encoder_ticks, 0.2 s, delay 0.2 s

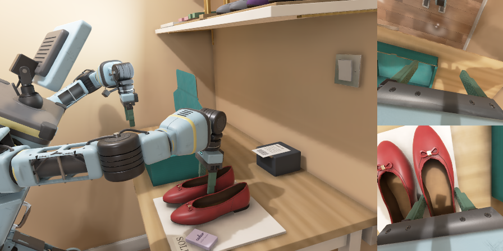R joints 128 28 -94 60 -81 97 -148, 633 -243 46, -15 0 -99, -2 100 0, 67. L joints 146 46 -91 111 -69 99 -111, 459 200 173, 0 -1 -100, -4 100 -1, 103. Torso joints 311. Base. Camera 374 -1034 504, 25 92 -30, 95 -29 -9
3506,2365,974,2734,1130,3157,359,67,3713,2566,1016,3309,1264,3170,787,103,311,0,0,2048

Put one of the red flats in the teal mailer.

3587,2426,985,2878,1188,3202,534,60,3750,2606,1024,3246,1295,3197,864,90,309,0,0,2048
